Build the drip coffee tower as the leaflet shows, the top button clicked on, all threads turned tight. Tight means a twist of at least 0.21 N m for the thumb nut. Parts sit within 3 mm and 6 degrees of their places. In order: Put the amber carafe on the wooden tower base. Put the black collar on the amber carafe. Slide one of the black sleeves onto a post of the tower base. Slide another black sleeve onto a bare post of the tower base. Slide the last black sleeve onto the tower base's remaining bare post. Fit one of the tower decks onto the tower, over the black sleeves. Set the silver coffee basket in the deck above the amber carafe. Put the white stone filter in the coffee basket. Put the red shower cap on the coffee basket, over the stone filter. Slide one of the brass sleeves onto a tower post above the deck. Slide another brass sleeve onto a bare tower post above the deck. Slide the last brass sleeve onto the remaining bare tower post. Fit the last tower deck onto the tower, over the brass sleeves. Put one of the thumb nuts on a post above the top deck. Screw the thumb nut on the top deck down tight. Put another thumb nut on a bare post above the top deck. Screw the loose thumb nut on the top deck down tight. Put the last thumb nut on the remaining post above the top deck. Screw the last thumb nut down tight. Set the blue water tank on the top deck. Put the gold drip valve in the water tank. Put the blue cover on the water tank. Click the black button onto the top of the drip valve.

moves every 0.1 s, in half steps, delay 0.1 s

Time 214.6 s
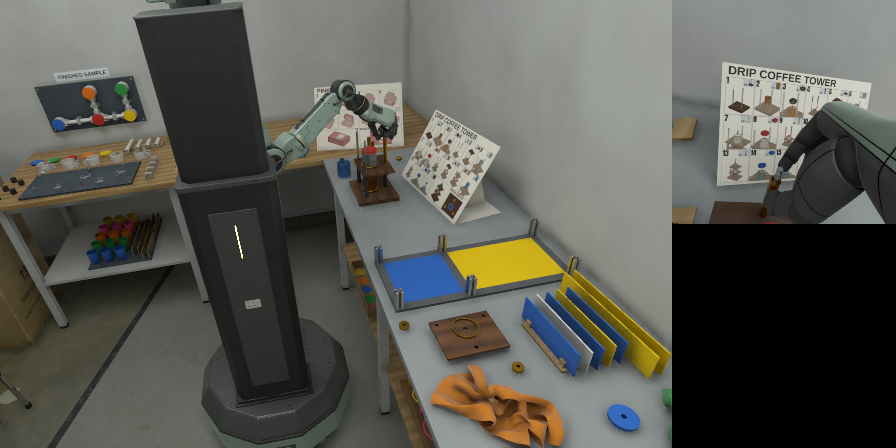C532 R535652649509593536599496484015t519532648i520580650m508552589r487548580e435642588

R500460500
R504476518i500501500
R510494541
R514508562
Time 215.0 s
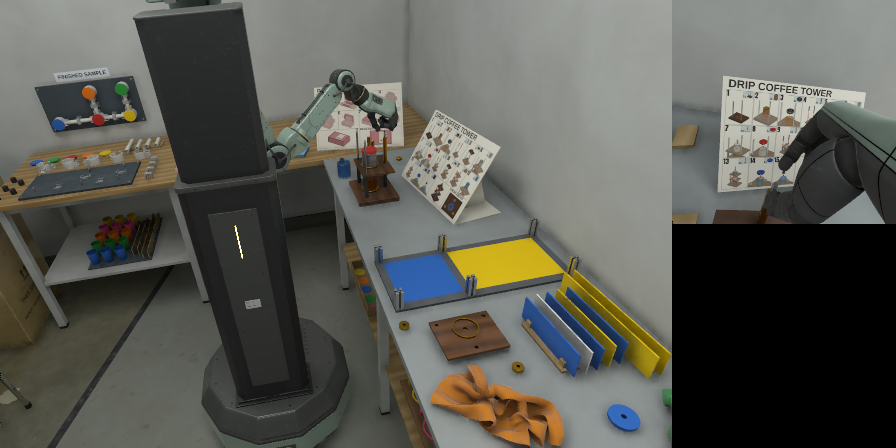C532 R536646653509593535599496484016t519532648i520581650m508553589r487548580e439640591

R516516581
R516520592501498501500
R510524598
R504528598
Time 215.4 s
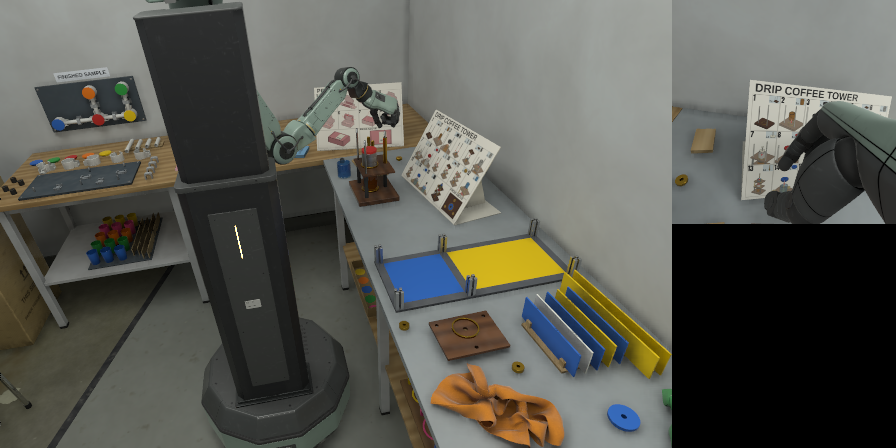C532 R539651672508593536599498485016t519532648i520581650m508553590r487548580e445636601

R496534598
R490538595503498500500
R483542591
R479548586501498501500
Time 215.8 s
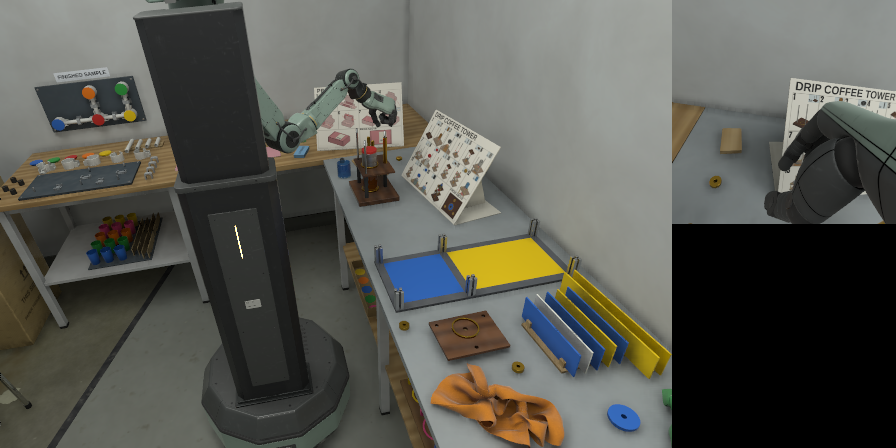C532 R537659693507593536599498486016t519532648i520581650m508553590r487548580e447631611

R473554581
R468558575501498501500
R466558565
R468554550
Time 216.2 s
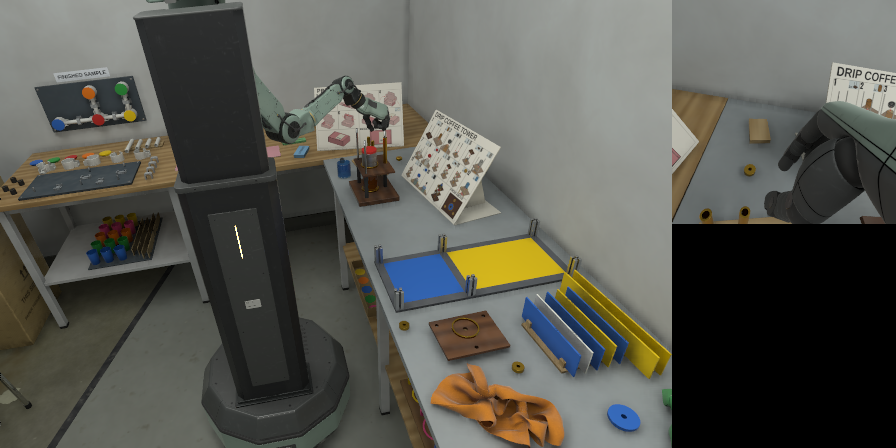C532 R531671709505593536599500487016t519532648i520581650m508553590r487548580e446627620

R477544531503498500500
R486536517
R494526506
R499518501
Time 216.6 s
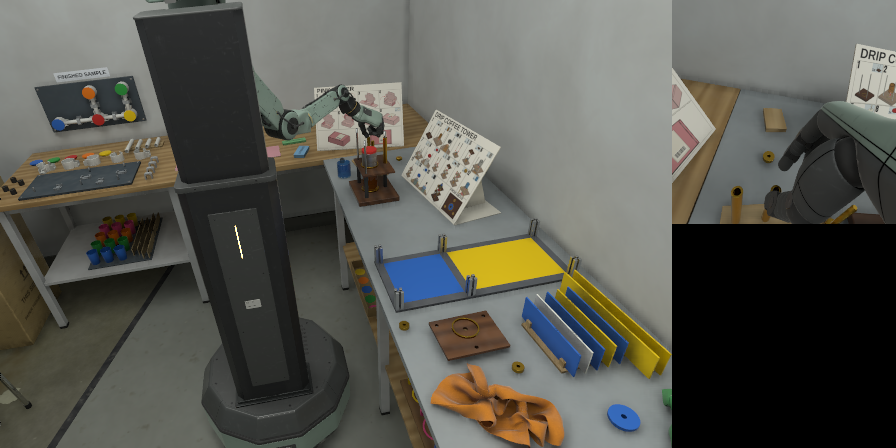C532 R527679714505593537599500488016t519532648i520581650m508553590r487548580e445626622

R499510499
hold
hold
hold
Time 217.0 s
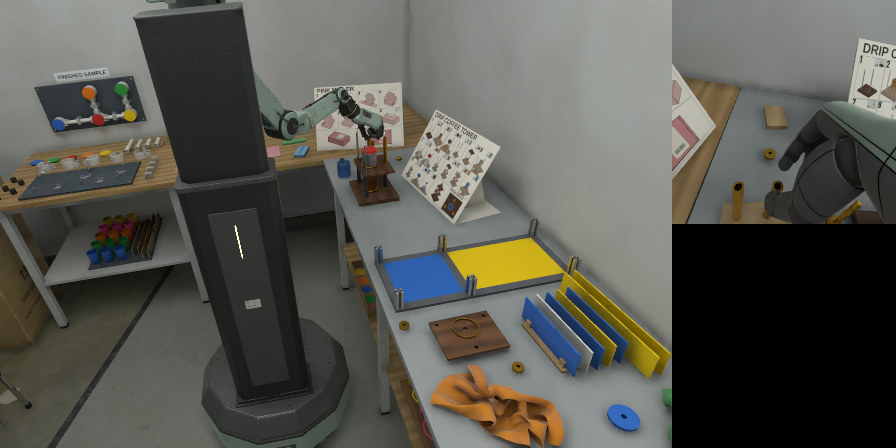C532 R527681714505593537599500488016t519532648i520581650m508553590r487548580e445626622

R501510499
R501520499
R500524500
R500524500t500501500i500498500
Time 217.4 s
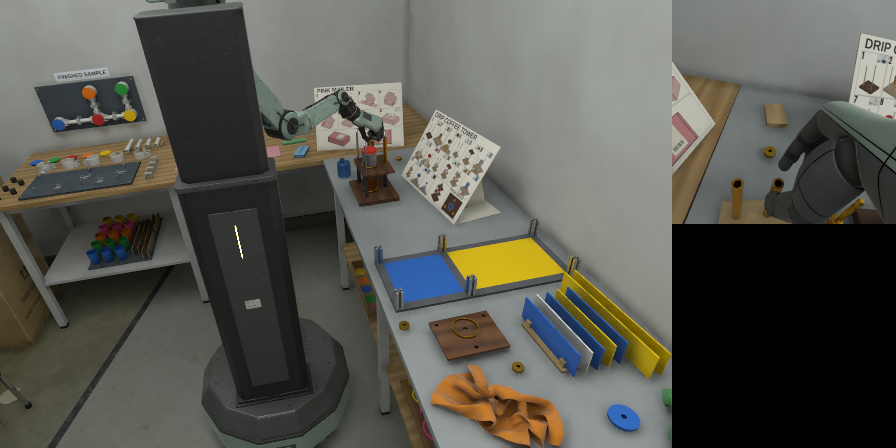C532 R527684714505593537599500488016t519532648i520581650m508553590r487548580e445626622

R500520500t500504500i500494500
R500514500
Rt500504500i501494500
Rt500503500i501494500
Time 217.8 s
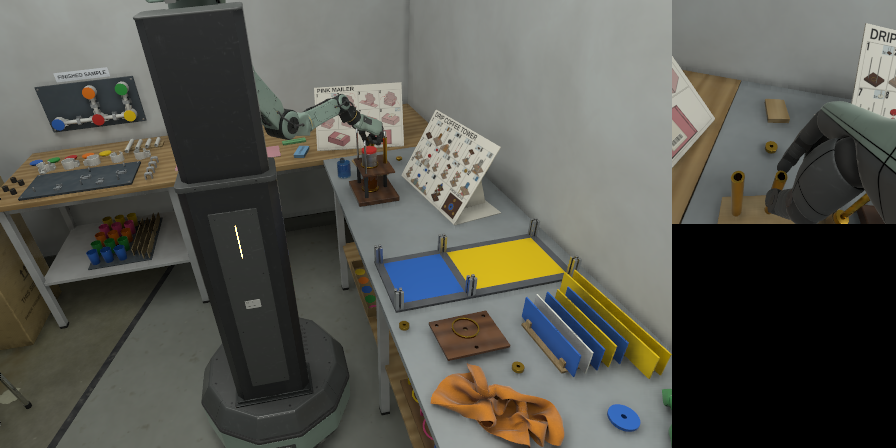C532 R527687714505593537599500488009t520535648i521575650m508553589r487548580e445626622

Rt500503500i501494500
Rt500503500i501494500
Rt500504500i501494500
Rt500504500i501494500
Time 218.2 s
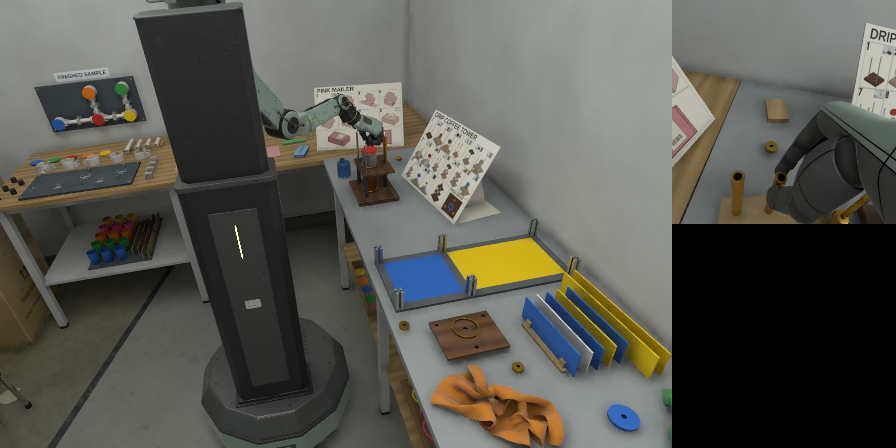C532 R527687714505593537599500488003t520538649i522569651m508553590r487548580e445626622

Rt500503499i500496498
Rt501508497i501491496m500500497r500501497
Rt501514495i502486494m500499496r500500496
Rt502515496
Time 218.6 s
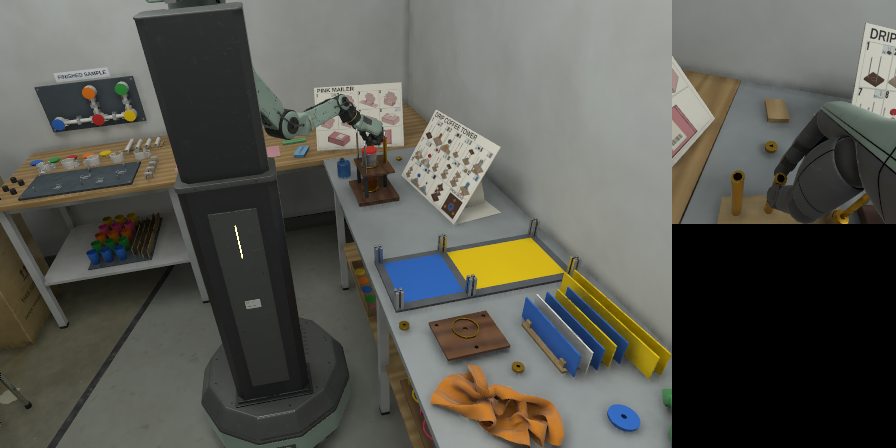C532 R527687714505593537599500488001t519539648i522567650m508552587r487549577e445626622

R500496500i503486495m500500496r500500497
R500482500t502514496m500500496r500500497
R499464499m500500496r500500497
R494446492499500499500m500500496r500501497
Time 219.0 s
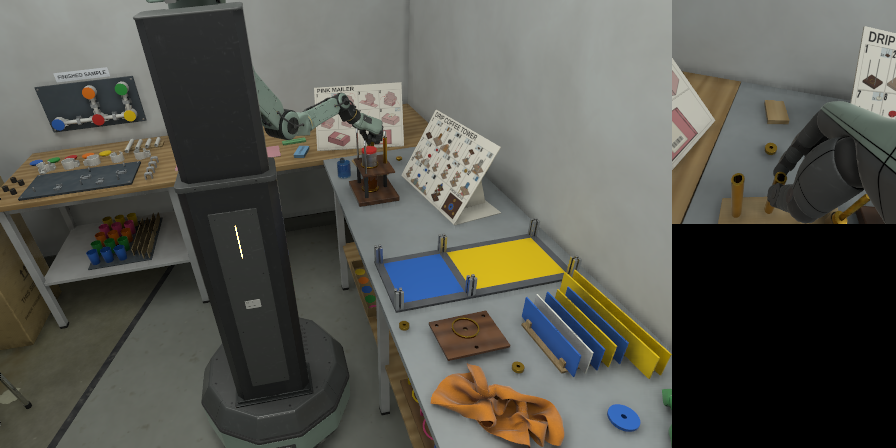C532 R527684714505593538599500488001t519540648i523567650m508552582r487549573e445626621

R487432482499500496500m500500496r500501497
R479428468500498492500
R472428458500496489500m500501497r500501497
R466428449499496487500
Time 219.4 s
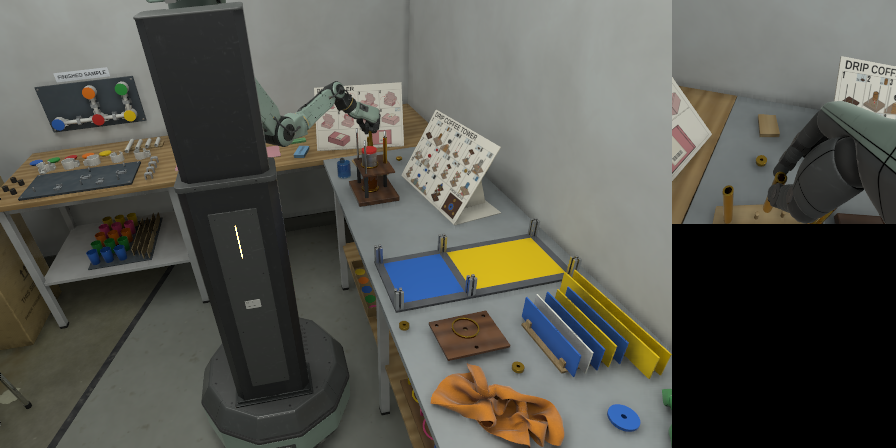C532 R523668707510592537599494489001t519540648i523567650m508552578r487550570e440632615

R463424443499496484500
R460424441497496483500t503514496m500501499r500501498
R457424438497494483500
R457424435499494482500
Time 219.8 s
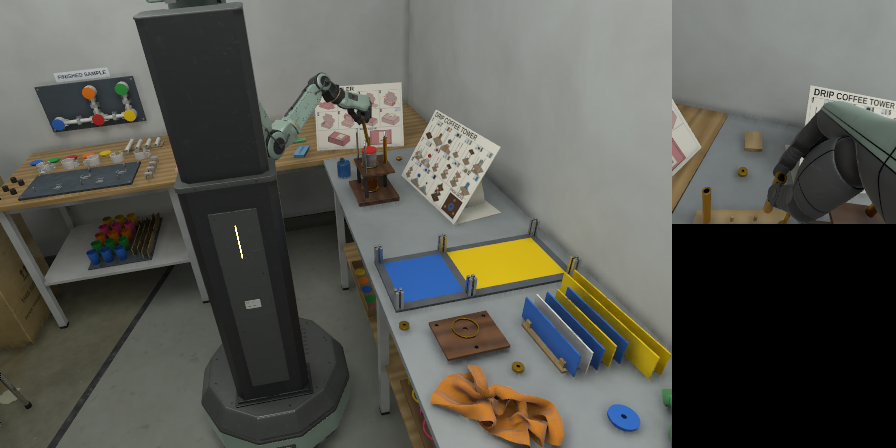C532 R515652695520591537598481493001t520540648i523567650m508554576r487551567e431639604

R457424432499496482500
R456424431497496483500
R455426432497494483500
R456428431499494482500
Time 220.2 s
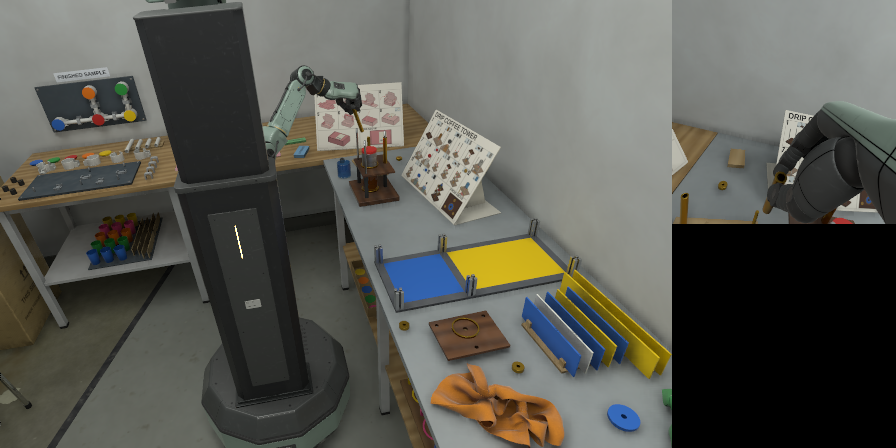C532 R506635680531588537595468496002t520540648i523567650m508554576r487551567e423643594

R456430431499494482500
R457440435499496482500
R463454443499496484500
R473474456500496489500
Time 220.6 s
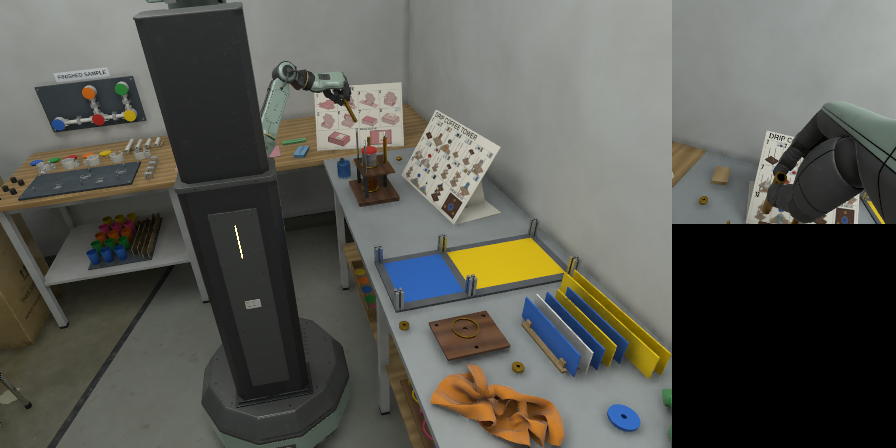C532 R498622666541583538590456500002t520540648i523567650m508554576r487551567e417646583

R484494473499498493500
R493508487
R497514497
R499514501t504514496i501486495
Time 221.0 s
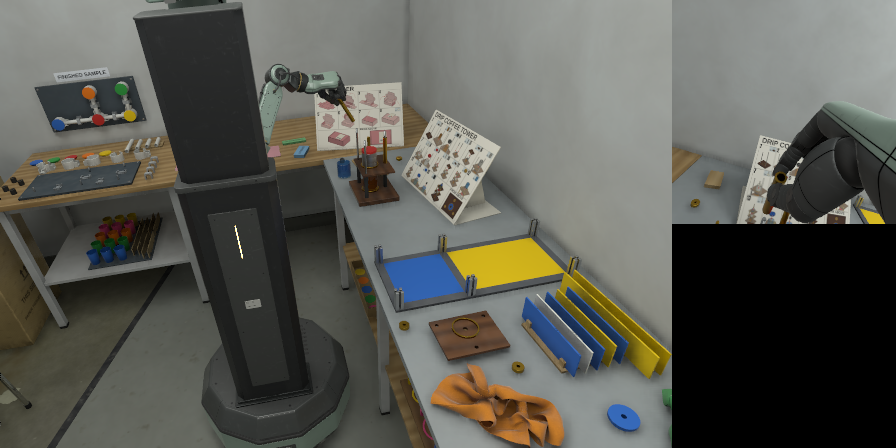C532 R496622662543582538588453501002t520540648i523567650m508554576r487551567e414646578

hold
hold
hold
R501504499500500494500
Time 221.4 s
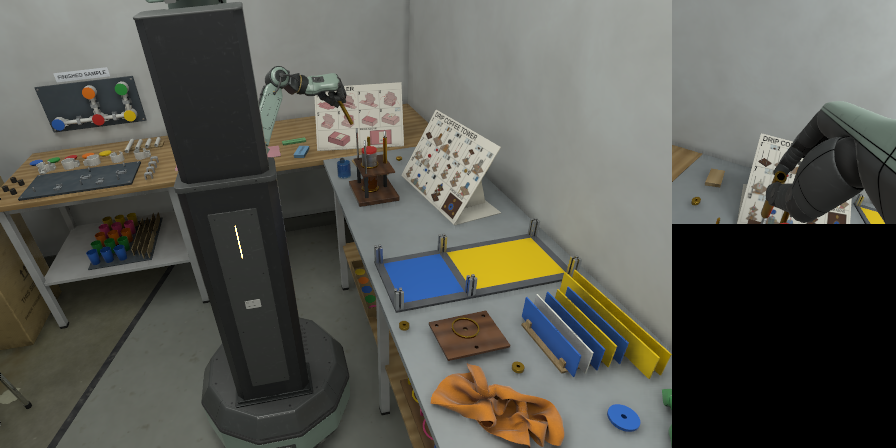C532 R495623662543582538588453501002t522540648i522567650m508554576r487551567e413646577

R501510499497502492500
R501514499497502492500
R506514500
R506514500t501514496
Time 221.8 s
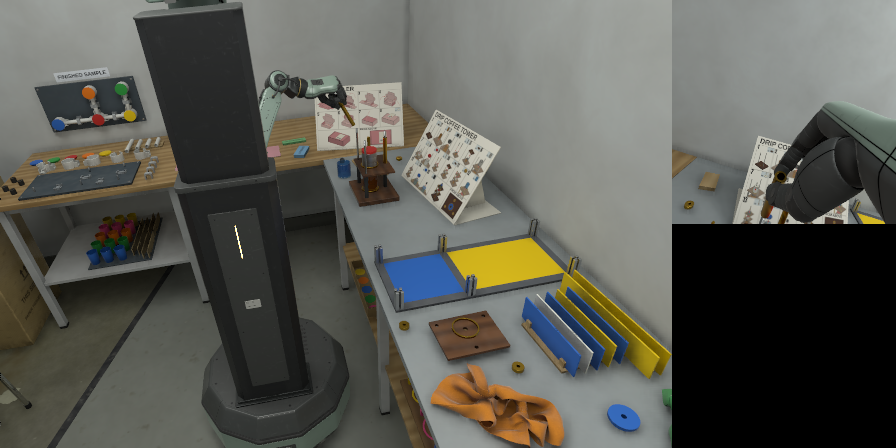C532 R496626662548580536586449501002t522540648i522567650m508554576r487551567e412646574

R507510499
R507508499
R508506500
R508504500500500506500
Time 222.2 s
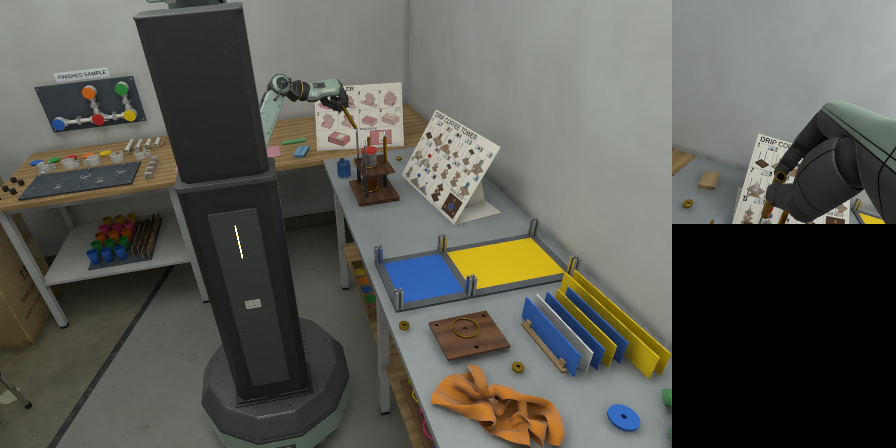C532 R498628662548580536586449501002t521540648i522568650m508554576r487551567e411646573

R510500501499500510500
R516496501500500514500
R520496500500500520500
R523494500499500524500
